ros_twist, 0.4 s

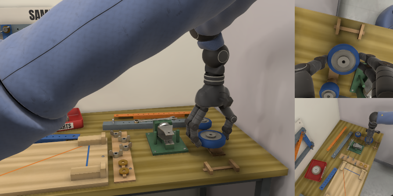R 348 -827 60, 0 0 -100, 0 100 0, 84, tips 0 -56 176, 15 51 178, -15 50 178. Base. Camera -316 -415 434, 91 -28 -30, -30 -96 -2

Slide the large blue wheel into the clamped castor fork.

twist: {linear: {x: -0.015, y: 0.181, z: -0.012}, angular: {x: 0.00, y: 0.00, z: 0.00}}
gripper: {position: 0.069}
thumb: {thumb_x: 0.000, thumb_y: 0.000, thumb_z: 0.000}
index: {index_x: 0.000, index_y: 0.000, index_z: 0.000}
middle: {middle_x: 0.000, middle_y: 0.000, middle_z: 0.000}
cmd_vel: {linear: {x: 0.000, y: 0.000}, angular: {z: 0.000}}
